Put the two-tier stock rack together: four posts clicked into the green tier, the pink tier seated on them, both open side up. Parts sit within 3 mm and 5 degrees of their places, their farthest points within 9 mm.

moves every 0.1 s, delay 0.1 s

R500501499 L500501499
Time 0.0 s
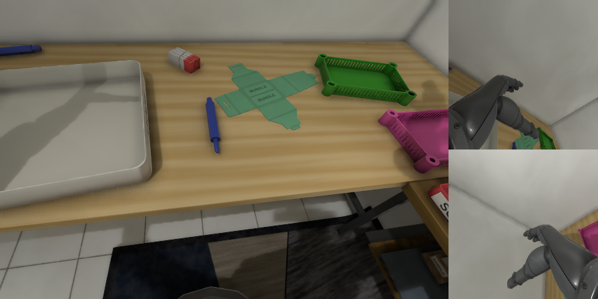C554 R576482323486486598599505515096t515488623i521606624m504606625r487607622l472604602e626509245 L425523334593499538538505408096t515512623i521394624m504394625r487393622l472396602e390590246 E485539

E509498
E531495
E564489
E597483
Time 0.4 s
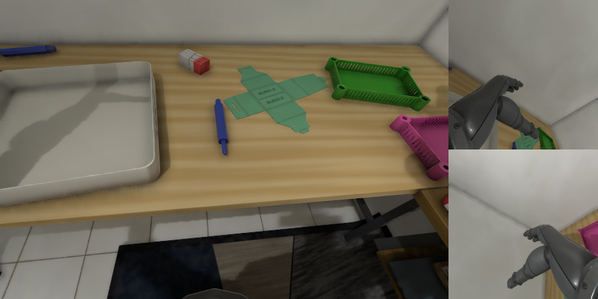C554 R582482318492486599600505508096t515488623i521606624m504606625r487607622l472604602e626509237 L432523338595499532532505405096t515512623i521394624m504394625r487393622l472396602e391591253 E489538

E625478
E641475
E644475
E635476
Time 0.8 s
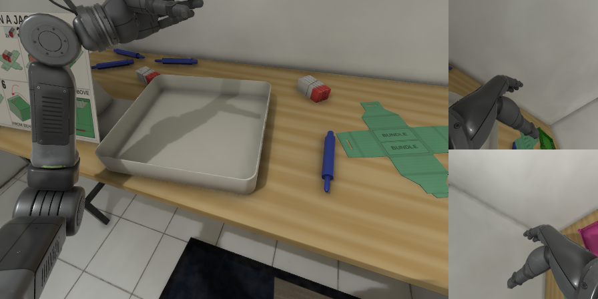C548 R616484265541486590591505459096t515488623i521606624m504606625r487607622l472604602e615511173 L495525356598499482482505402096t515512623i521394624m504394625r487393622l472396602e417593301 E519533

L499500499 E613480
E580486
hold
hold
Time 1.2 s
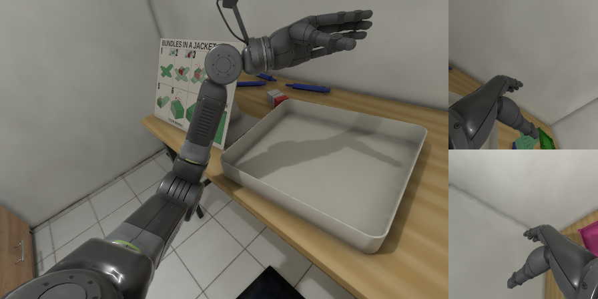C539 R620487209577486563564505423096t515488623i521606624m504606625r487607622l472604602e579514126 L552528344580499440440505420096t515512623i521394624m504394625r487393622l472396602e459596329 E546528

hold
hold
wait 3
R498499499 L499500499
R498496498e495492499 L498495499e500493500
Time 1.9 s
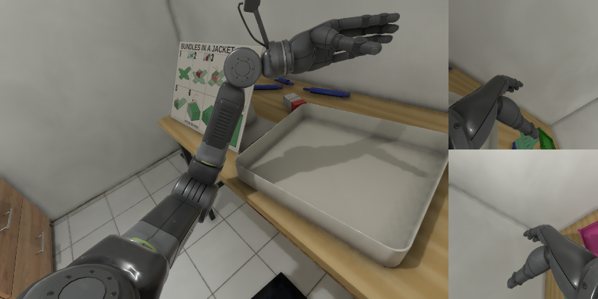C538 R620488204579486559560505420096t515488623i521606624m504606625r487607622l472604602e575515123 L557528342578499437437505422096t515512623i521394624m504394625r487393622l472396602e463596331 E548528

R497490497e490483497 L498489498e499487499
R496485497501500499500e487475496 L497483498501500499500e498480497
R496481497e486468496 L497481498e498476494
R498478498e486463497 L498477499e498471493
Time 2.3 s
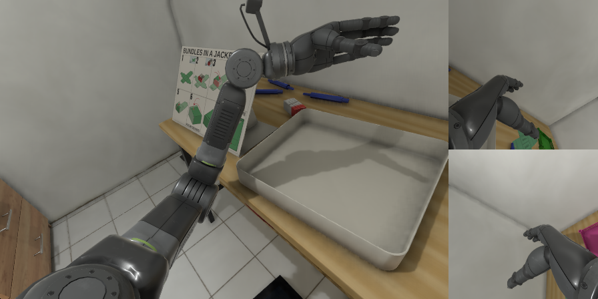C537 R621487205579485559560505420096t515488623i521606624m504606625r487607622l472604602e573513123 L558528343578499437437506423096t515512623i521394624m504394625r487393622l472396602e464596332 E548528

R499474499e485460497 L499474499e499467494
R499473500e486461499 L499473499e500467495
R499474500e487463499 L500475500e500468495
R499477500e489465499 L500477500e499470495
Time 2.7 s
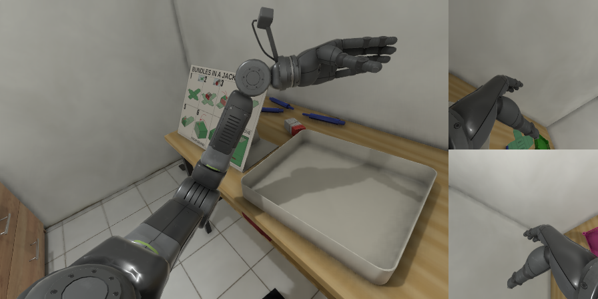C535 R626489209580484559560505420096t515488623i521606624m504606625r487607622l472604602e573511127 L564529347577499436436506423096t515512623i521394624m504394625r487393622l472396602e470596335 E548528

R499479499e490467499 L499479500e499472495
R499479499e491468500 L499478499e499472495
R499480499e493469500 L499480499e499473495
R500479500e493468500 L500479500e499472495
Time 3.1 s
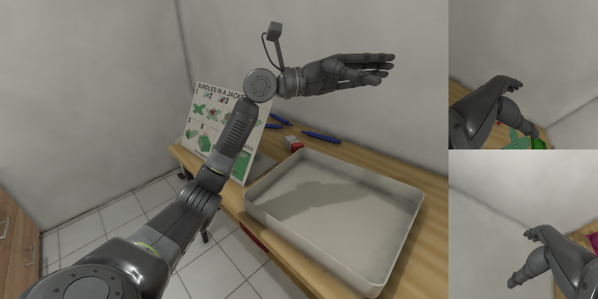C533 R631491213580485558559505420096t515488623i521606624m504606625r487607622l472604602e574509131 L570531352577499436436506423096t515512623i521394624m504394625r487393622l472396602e475596337 E548528

R500478500e493468501 L500479500e500472495
R500478500e493468501 L500478500e500472496
R499480500e493470501 L500480500e500473496
R499481501e494471501 L500481500e500475496
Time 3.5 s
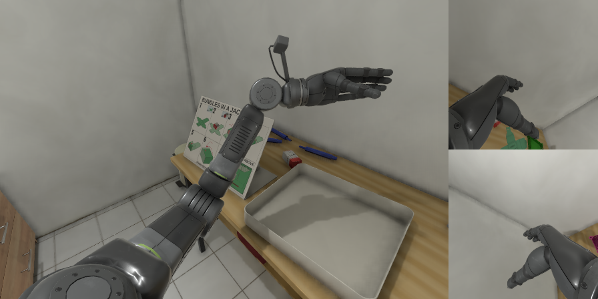C531 R635492217580485558559505420096t515488623i521606624m504606625r487607622l472604602e575507135 L575533356577499436436506423096t515512623i521394624m504394625r487393622l472396602e479597339 E548528

R500480501e495472501 L500481501e500474496
R500479500e495471501 L500479501e500473497
R500479500e495471501 L500479501e500473497
R500479500e495471501 L499479500e501474497
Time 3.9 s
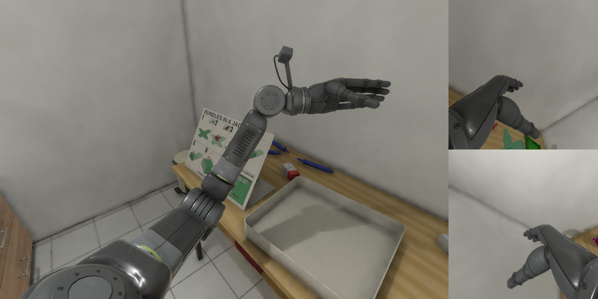C530 R639494220580485558559505420096t515488623i521606624m504606625r487607622l472604602e576506138 L578534359577499436436506424096t515512623i521394624m504394625r487393622l472396602e482597340 E548528

R500480501e496472502 L499480500e500474497
R500480501e496472501 L500480501e501474498
R501479501e496473501 L501480501e501474498
R501479500e496473501 L500480500e502474498
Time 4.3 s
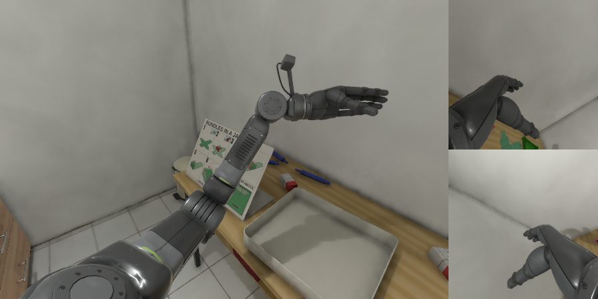C529 R642495223580485558559505420096t515488623i521606624m504606625r487607622l472604602e577503141 L581536362577499436436506423096t515512623i521394624m504394625r487393622l472396602e485596341 E548528

R500479500e496473501 L500480500e501475498
R499479500499500500500e496473501 L500480500e502475498
R500482501e497474501 L500482500499500501500e501476498
R500486501e499476501 L499486500e500480498
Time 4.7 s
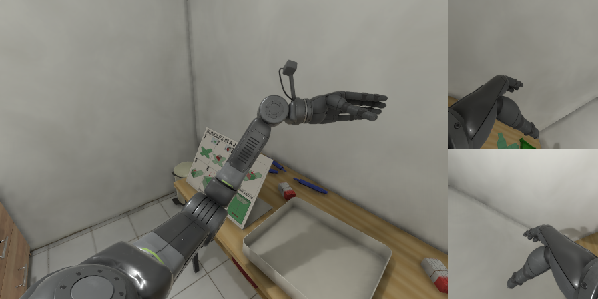C528 R643496225580485558559505420096t515488623i521606624m504606625r487607622l472604602e578504143 L583537363577499436436506424096t515512623i521394624m504394625r487393622l472396602e487597341 E548528

R500491500e499483501 L499491500e500486498
Re498491500 L500496500
R499500500500500501500
hold
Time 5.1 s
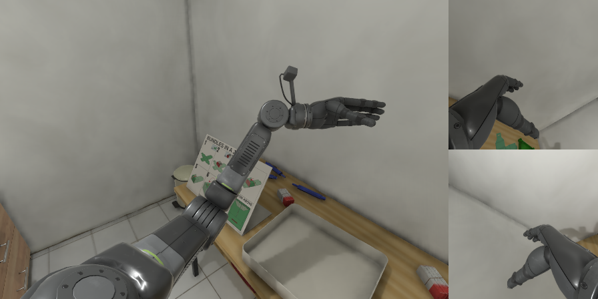C528 R644498225580485558559504419096t515488623i521606624m504606625r487607622l472604602e578503144 L584539364577499436436505423096t515512623i521394624m504394625r487393622l472396602e487599341 E548528

hold
hold
R499500499
hold
B504503504
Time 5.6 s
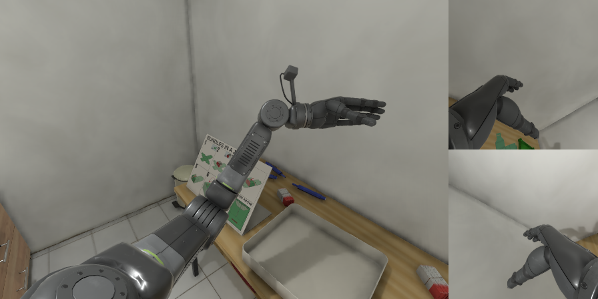C528 R644498225580486558559505420096t515488623i521606624m504606625r487607622l472604602e578503144 L584539364577499436436505423096t515512623i521394624m504394625r487393622l472396602e487598341 E548528

B510508510
B517513516
B522517522
B528522528
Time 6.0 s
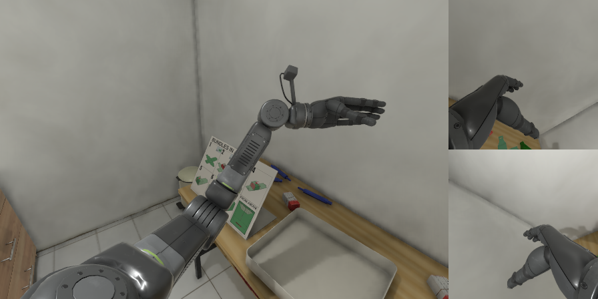C528 R644498226580486558559505420096t515488623i521606624m504606625r487607622l472604602e578503146 L584539364577499436436505423096t515512623i521394624m504394625r487393622l472396602e488598342 E548528

B533527533
B538531538
L499502502 B542534543
B546537547
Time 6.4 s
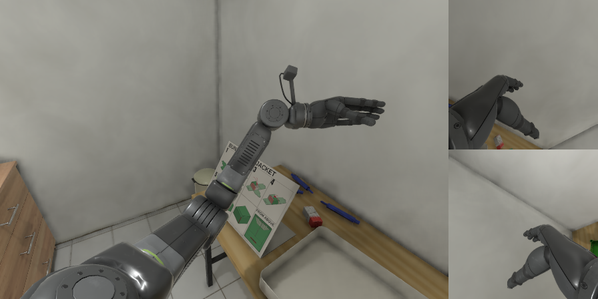C528 R644498226580486558559505420096t515488623i521606624m504606625r487607622l472604602e576503141 L583539364577499436436505423096t515512623i521394624m504394625r487393622l472396602e488598339 E548528

B549540549
B551543552
B552545554
B555546556
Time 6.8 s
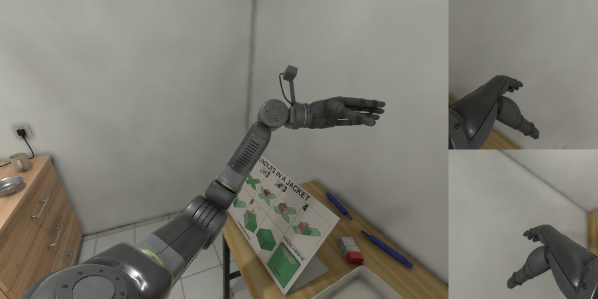C528 R644498225580486558559505420096t515488623i521606624m504606625r487607622l472604602e577503144 L583539364577499436436504423096t515512623i521394624m504394625r487393622l472396602e486598341 E548528

B555546556
B555546557
B554545556
B553544554
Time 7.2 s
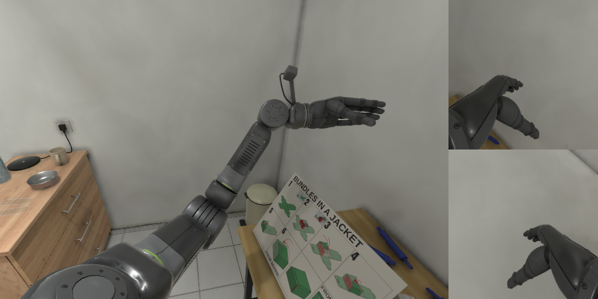C528 R644498225580486558559505420096t515488623i521606624m504606625r487607622l472604602e575503138 L583539364577499436436504423096t515512623i521394624m504394625r487393622l472396602e488598337 E548528

B552543552
B548540549
B545538546
B541534542
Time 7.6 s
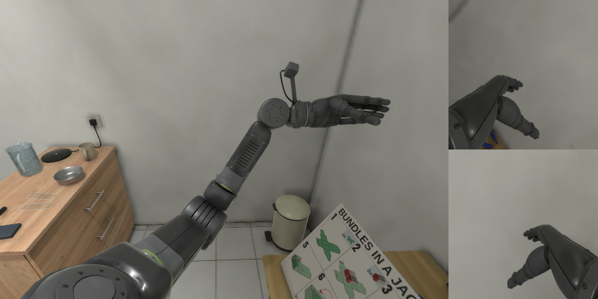C529 R643497221580486558559505420096t515488623i521606624m504606625r487607622l472604602e574505128 L582539358577499436436504423096t515512623i521394624m504394625r487393622l472396602e487598331 E548528

B536529537
B532526533
B528522527
B523517521
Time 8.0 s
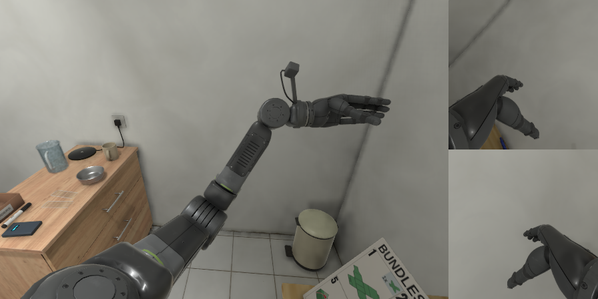C529 R642499221580487558559505420096t515488623i521606624m504606625r487607622l472604602e571505133 L581539359576500436436504424096t515512623i521394624m504394625r487393622l472396602e480598335 E548528

B516512516
B508507510
hold
hold
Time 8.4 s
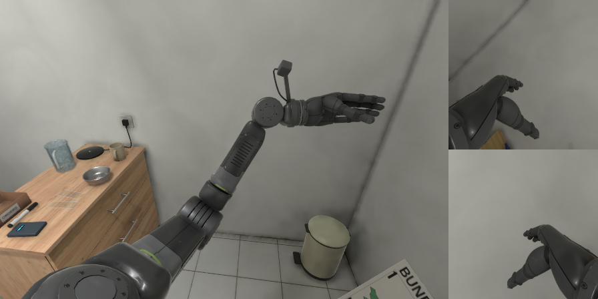C529 R639496220580485558559504420096t515488623i521606624m504606625r487607622l472604602e573504132 L579538358577499436436505423096t515512623i521394624m504394625r487393622l472396602e482598335 E548528

hold
R510504496
hold
hold
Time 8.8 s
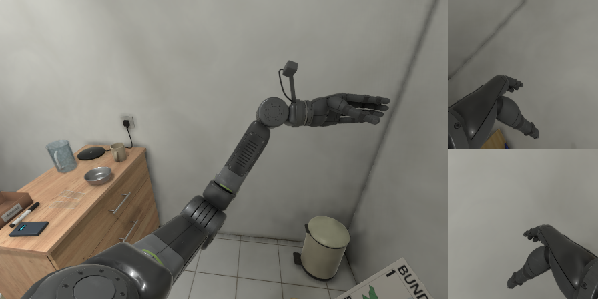C529 R642498221580486558559505420096t515488623i521606624m504606625r487607622l472604602e573505134 L581538359576499436436504424096t515512623i521394624m504394625r487393622l472396602e482597337 E548528

hold
hold
hold
hold
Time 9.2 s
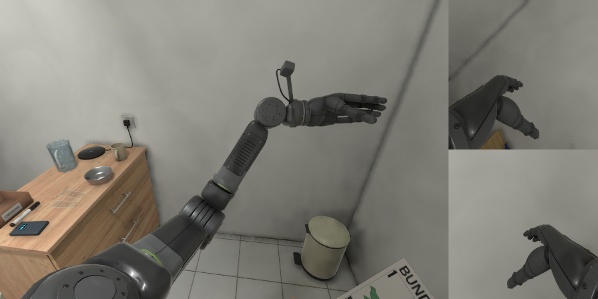C529 R641497221580486558559504420096t515488623i521606624m504606625r487607622l472604602e574504134 L580538359577499436436505423096t515512623i521394624m504394625r487393622l472396602e483598336 E548528

R501502497 L501501496 E498501
E485504
E460510
E428517
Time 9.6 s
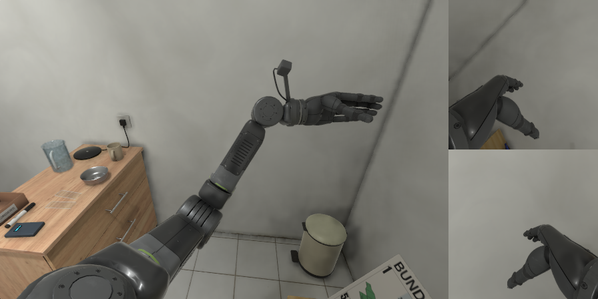C530 R641497226578486561562505421096t515488623i521606624m504606625r487607622l472604602e576504137 L576538361578499438438504422096t515512623i521394624m504394625r487393622l472396602e479598336 E546529

E397524
E371530
E353535
R502501496 E342538
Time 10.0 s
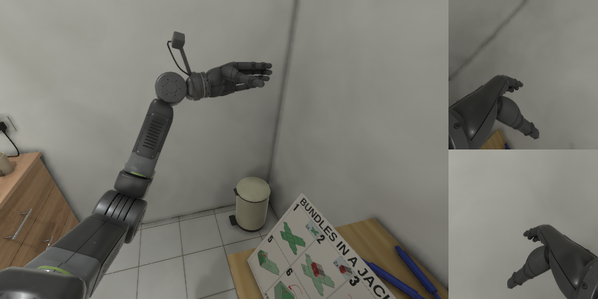C536 R628494287545486588589505455096t515488623i521606624m504606625r487607622l472604602e607501179 L511536382597499477478505403096t515512623i521394624m504394625r487393622l472396602e435595317 E521534

E342538
E351536
E369531
E395525
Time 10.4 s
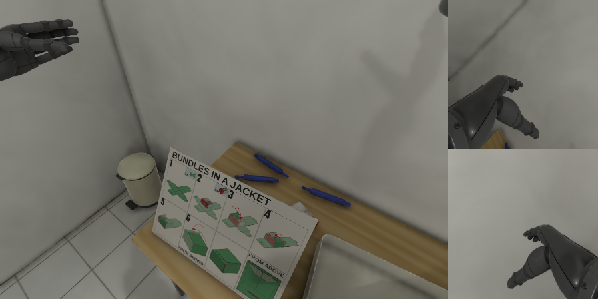C545 R563491355481486597598505520096t515488623i521606624m504606625r487607622l472604602e614498257 L413532357591499542542505410096t515512623i521394624m504394625r487393622l472396602e393592259 E483544

E427517
hold
hold
hold
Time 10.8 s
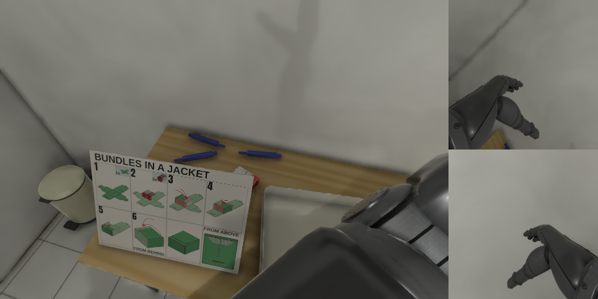C549 R522489369452486587587505549096t515488623i521606624m504606625r487607622l472604602e600497291 L378531326573499568568505427096t515512623i521394624m504394625r487393622l472396602e389590226 E465548

hold
hold
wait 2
R510498499501497501500t500504501i500496501m500496500r500496500l500497502
R517495497501494502500t500510501i500490501m500490500r500490500l500493504
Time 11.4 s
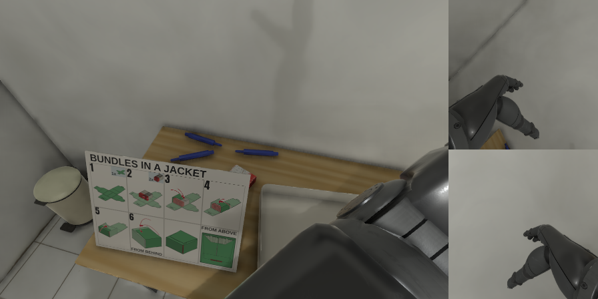C549 R520489369451486586586505550096t515488623i521606624m504606625r487607622l472604602e599497292 L377531324572499569569505428096t515512623i521394624m504394625r487393622l472396602e389590224 E464548

R526492496502490503500t500511501i500488501m500488500r500488500l500491504 L503499499
R532490496503488503500t500513500i500488500m500488500r500488500l501491504
R538493497504486503500t500512500i500489500m500488500r500488500l501492503
R538497499504485502500t500512500i500489500m500488500r500488500l500491502
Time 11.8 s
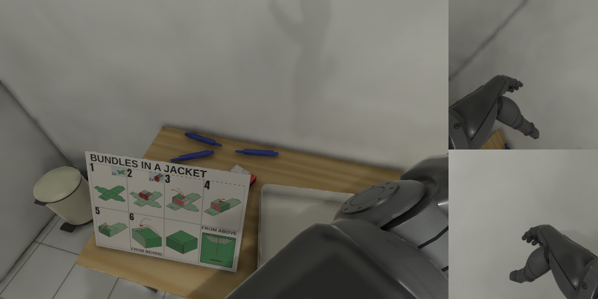C549 R528486368439481577578505563074t515502624i521591626m504592625r488592622l472594607e611511293 L377530324572499569569505428096t515512623i521394624m504394625r487393622l472396602e389590224 E464548

R530501500504486500500t500513500i500489500m500488500r500488500l500488501e514554513
R518504501504489497500t500512500i500489500m500488500r500489500l500487501e505534509
R511506500504491496500t500508500i500497500m500499500r500495500l500494500e503518503
R510509501503491496500t500498500i500499500m500499500r500499500e502513501
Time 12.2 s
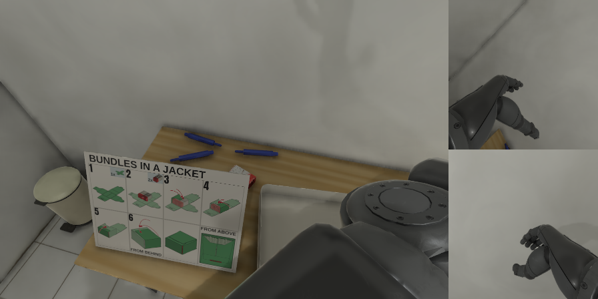C549 R535486368426479563565502576045t515517624i521577626m504577625r488578622l473579609e620537295 L376531324572499569569505428096t515512623i521394624m504394625r487393622l472396602e388590224 E464548

R508517506503490493500t500501500i500498500m500497500r500498500l500498500e503507496
R505528512503488490500t501510498i500492499m500495499
R498539516503489487500t500501500i500499500m500499500r500499500l500499500
R492545518502491485500t500505500i500497500m500498500r500499500l500499500
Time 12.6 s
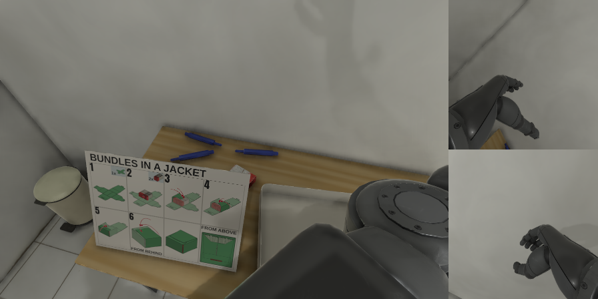C549 R536493371415485551553493585037t516522624i521573625m504575625r488576622l472577609e625538284 L377530324572499569569505428096t515512623i521394624m504394625r487393622l472396602e388590225 E464548

R485549518500494484500t499496500i500502500m500499500
R482549517499497484500t500498500m500499500
R480550515498499484500
R479550513498500484500
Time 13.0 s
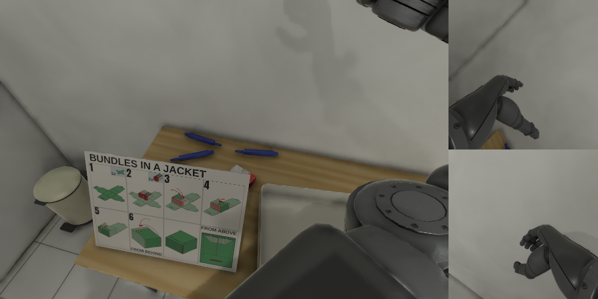C549 R529513378411504545544482588040t515520624i521574625m504574625r488575622l472577609e624538285 L376530324572499569569504428096t515512623i521394624m504394625r487393622l472396602e388590224 E464548

R478550513497501484500
R478550513497501485500
R478549513496502485500
R478549513496502485500
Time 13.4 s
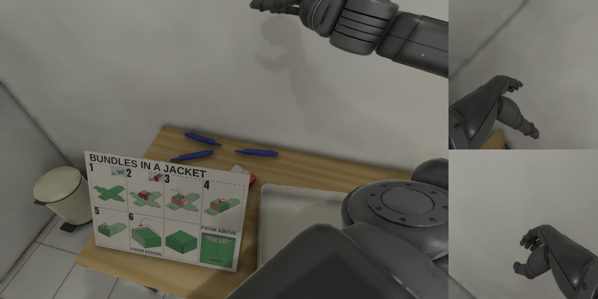C549 R519534384414525545540477589040t515519624i521574625m504574625r488575622l472577609e621539295 L377530324572499569569504428096t515512623i521394624m504394625r487393622l472396602e388590224 E464548

R477550512495503485500
R476550511495503486500
R475550511495503486500
R476550511495503486500
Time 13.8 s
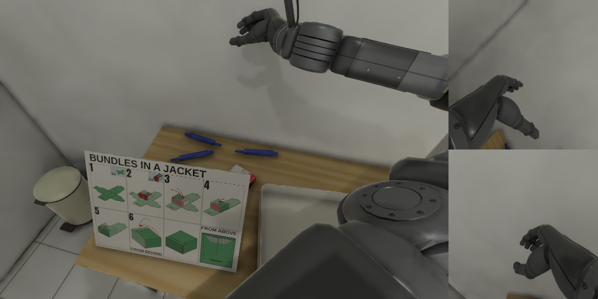C549 R509554389423545545538475589040t515519624i521574625m504574625r488575622l472577609e613548310 L377530324572499569569504428096t515512623i521394624m504394625r487393622l472396602e388590224 E464548

R476550511494504486500
R475550510494504486500
R475549510494504486500e446539535
R475549510494504486500
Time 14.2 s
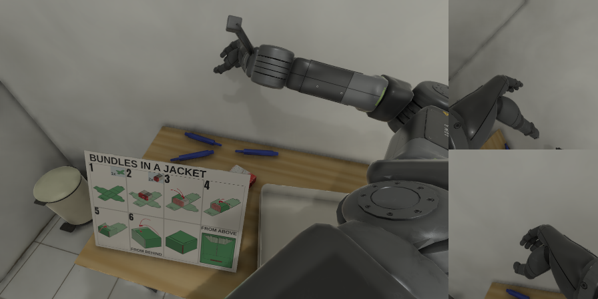C549 R498575394437563544537475589040t515519624i521574625m504574625r488575622l472577609e600563324 L377530324572499569569504428096t515512623i521394624m504394625r487393622l472396602e389590224 E464548

R475548510493505486500
R475550509493505486500
R478550509494504488500
R482550509495503490500e451515515
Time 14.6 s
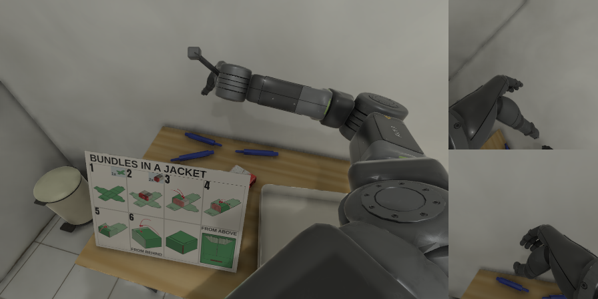C549 R488595398453578541538476589040t515519624i521574625m504574625r488575622l472577609e583574332 L377531324572499569569504428096t515512623i521394624m504394625r487393622l472396602e389590224 E464548

R488549509496503492500e460504513
R494548508497502495500e466497512
R499549508498501497500e471492511
R502548508e473489511
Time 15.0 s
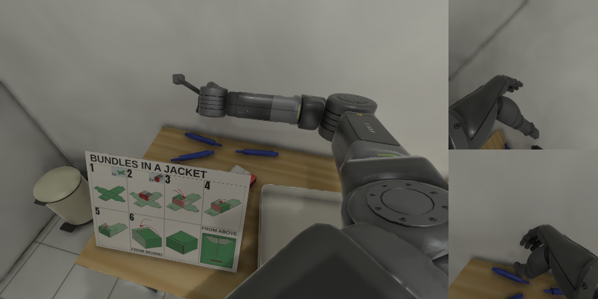C549 R483616402463585537539477589040t515519624i521574625m504574625r488575622l472577609e572576336 L377531324572499569569505428096t515512623i521394624m504394625r487393622l472396602e389590224 E464548

R504548507e471488511
R505549507e466489511
R505548507e461492510
R505548507e457497508
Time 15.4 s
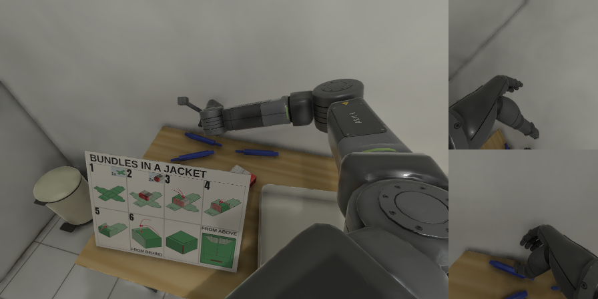C549 R484637406463585537539477589040t515519624i521574625m504574625r488575622l472577609e564569341 L377530324572499569569505428096t515512623i521394624m504394625r487393622l472396602e389590224 E464548

R505545506e455501506
R505540505e457506503
R504532503e461509501
R504523502e468510499
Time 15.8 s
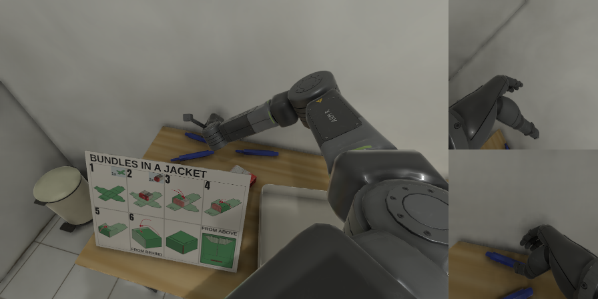C549 R485652408463585537539478589040t515519624i521574625m504574625r488575622l472577609e555569342 L377530324572499569569504428096t515512623i521394624m504394625r487393622l472396602e389590224 E464548

R503513501e474509499
R503506499
hold
hold
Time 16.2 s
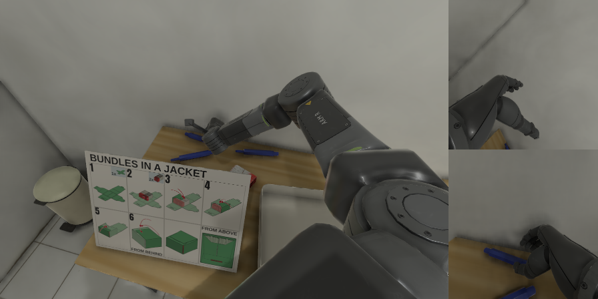C549 R485656409463585537539477589040t515519624i521574625m504574625r488575622l472577609e550569342 L377530324572499569569505428096t515512623i521394624m504394625r487393622l472396602e389590224 E464548

hold
R502506499
R501511500
R500516500e473514496
R500517501e471513495
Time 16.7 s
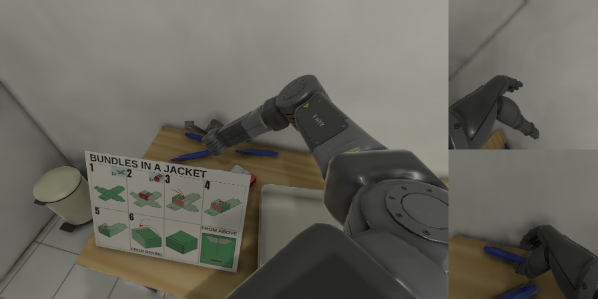C549 R485659409463585537539478589040t515519624i521574625m504574625r488575622l472577609e549571342 L377530324572499569569505428096t515512623i521394624m504394625r487393622l472396602e389590224 E464548

R502518500e471515495
R502517499t500502500i500498500m500497500r500497500l500497500e473517494
R502513499t500508500i500492500m500492500r500491500l500492500e476515494
R503509499t500511500i500489500m500488500r500488500l500488500
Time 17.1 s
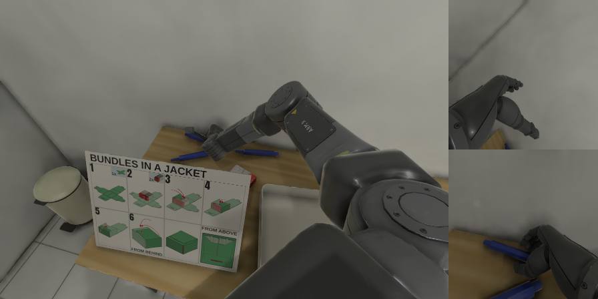C549 R484666409463585537539478589038t515520624i521573625m504573625r488574622l472575609e544574341 L377530324572499569569504428096t515512623i521394624m504394625r487393622l472396602e389590224 E464548

R503505498500500499500t500511500i500489500m500488500r500488500l500488500
Rt500510500i500490500m500495500r500494500l500495500
R502502498t500498500i500495500m500500499r500494499l500496500
Rt500505498i500498499m500498499r500496500l500497500
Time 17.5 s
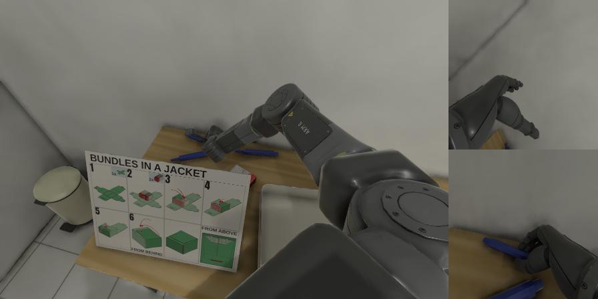C549 R484667410464585538539477589019t515529625i521563626m504563626r488563622l472563609e542575341 L377530324572499569569505428096t515512623i521394624m504394625r487393622l472396602e389590224 E464548

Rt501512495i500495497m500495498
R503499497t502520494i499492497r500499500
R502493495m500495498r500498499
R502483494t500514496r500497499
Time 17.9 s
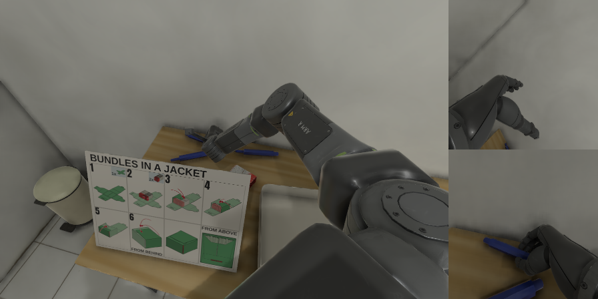C549 R484667409464585537538477590017t516531623i521563625m504563625r488561622l472560609e542575341 L377530324572499569569505428096t515512623i521394624m504394625r487393622l472396602e389590224 E464548

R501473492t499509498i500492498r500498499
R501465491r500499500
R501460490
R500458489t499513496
